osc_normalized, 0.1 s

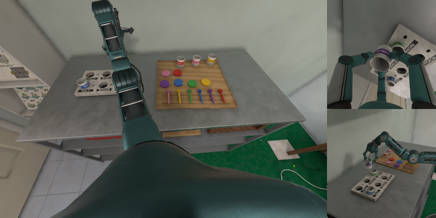R 752 119 140, 20 20 -96, -97 21 -15, 45, tips 0 -31 152, 27 15 152, -27 15 152. Base. Camera 98 -15 496, 53 -11 -84, -21 -98 0

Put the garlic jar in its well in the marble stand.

[-0.039, 0.151, -0.031, -0.003, -0.002, 0.066, 0.58, 0.000, 0.000, 0.000, 0.000, 0.000, 0.000, 0.000, 0.000, 0.000, 0.000, 0.000, 0.000]
